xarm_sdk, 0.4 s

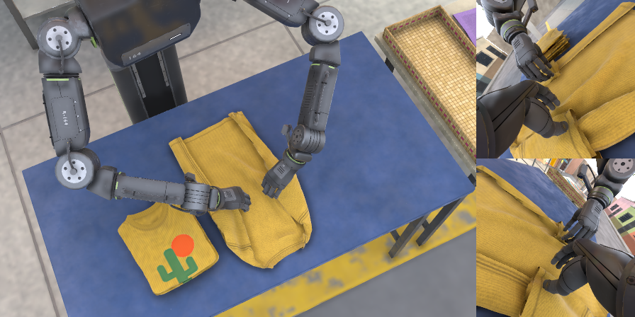R 490 -3 823, 0 -1 -100, 14 99 -1, 30, tips 13 18 105, 18 61 105, 3 61 105, -11 62 102, -23 63 92. L 500 131 820, 0 0 -100, -14 99 0, 31, tips 13 -18 104, 18 -61 105, 3 -61 105, -10 -61 102, -23 -63 91. Base. Camera 1015 -224 2268, -40 19 -90, 50 86 -4
right.set_servo_cartesian([489.7, -2.6, 822.7, -179.7, -0.2, 172.1])
right.set_gripper_position(321)
right.move_thumb(12.7, 17.8, 104.6)
right.move_index(17.6, 61.0, 105.4)
right.move_middle(3.4, 60.7, 105.0)
right.move_ring(-10.8, 61.6, 101.8)
right.move_little(-23.3, 63.2, 91.5)
left.set_servo_cartesian([499.6, 130.6, 820.0, 179.9, -0.2, -171.9])
left.set_gripper_position(326)
left.move_thumb(12.7, -17.6, 104.3)
left.move_index(17.6, -61.2, 105.2)
left.move_middle(3.4, -61.2, 105.2)
left.move_ring(-10.4, -61.4, 101.7)
left.move_little(-22.8, -63.0, 91.3)
base.move(0.0, 0.0, 0.0)

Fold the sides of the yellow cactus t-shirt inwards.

right.set_servo_cartesian([490.0, -2.3, 807.9, -180.2, -0.2, 172.1])
right.set_gripper_position(316)
right.move_thumb(12.8, 17.7, 104.6)
right.move_index(17.5, 61.0, 105.4)
right.move_middle(3.4, 60.8, 105.0)
right.move_ring(-10.8, 62.0, 101.8)
right.move_little(-23.2, 62.8, 91.5)
left.set_servo_cartesian([502.1, 131.1, 807.6, 181.0, -0.1, -171.9])
left.set_gripper_position(329)
left.move_thumb(12.8, -17.4, 104.3)
left.move_index(17.6, -61.3, 105.2)
left.move_middle(3.4, -60.7, 105.1)
left.move_ring(-10.4, -61.5, 101.7)
left.move_little(-22.8, -63.2, 91.3)
